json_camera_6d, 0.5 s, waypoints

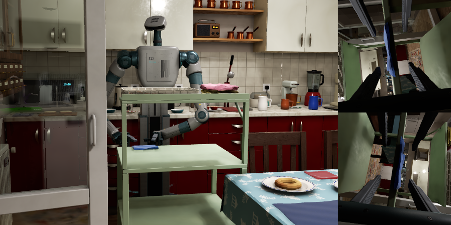R -219 222 2428, 54 18 -82, 2 -98 -20, 80. L -102 221 2448, -11 19 -97, -2 98 20, 80. Base. Camera 1301, 1 -99 -12
{"right": {"position": [-0.219, 0.222, 2.428], "rotation": [0.843, -0.088, 0.531, 0.023, -0.980, -0.199], "gripper": 0.080}, "left": {"position": [-0.102, 0.221, 2.448], "rotation": [-0.993, -0.042, 0.107, -0.020, 0.980, 0.197], "gripper": 0.080}, "base": [0.000, 0.000, 0.000]}

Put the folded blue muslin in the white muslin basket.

{"right": {"position": [-0.219, 0.218, 2.427], "rotation": [0.843, -0.079, 0.533, 0.015, -0.985, -0.171], "gripper": 0.080}, "left": {"position": [-0.103, 0.217, 2.448], "rotation": [-0.993, -0.038, 0.109, -0.019, 0.985, 0.173], "gripper": 0.080}, "base": [0.000, 0.000, 0.000]}
